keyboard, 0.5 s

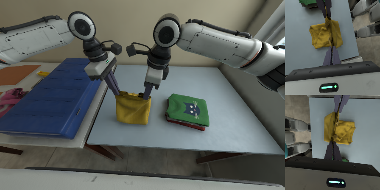R 16 332 273, -17 99 1, 17 2 98, 4. L -121 332 300, 17 98 -5, -19 -2 -98, 4. Base. Head 3 50. Camera 1315, 0 76 64, 100 0 0

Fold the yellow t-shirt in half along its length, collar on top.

R> d10 f36 w51 k3 j1 x4 L> d10 f35 w51 k3
